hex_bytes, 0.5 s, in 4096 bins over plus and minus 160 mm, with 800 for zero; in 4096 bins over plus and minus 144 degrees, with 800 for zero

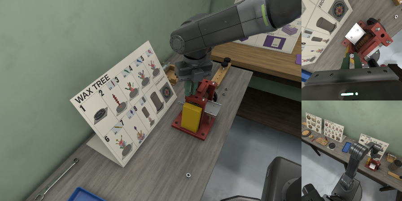R 119 444 500, 0 100 0, 97 0 25, 12. Camera 626, -3 69 72, 100 5 0

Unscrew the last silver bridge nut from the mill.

80080380B8017FF746C0E
